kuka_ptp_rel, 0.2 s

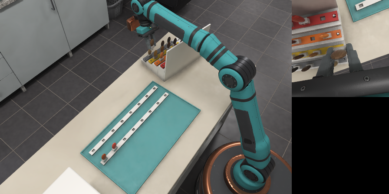R joints -3 26 61 2 112 4, 836 42 192, -34 1 -94, 2 100 0, 25. Base. Camera 150 753 1096, 42 -41 -81, -70 -72 0

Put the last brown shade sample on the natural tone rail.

PTP_REL {A1 2.66, A2 2.51, A3 -3.20, A4 -0.59, A5 0.58, A6 -1.94}
GRIP(17.1)
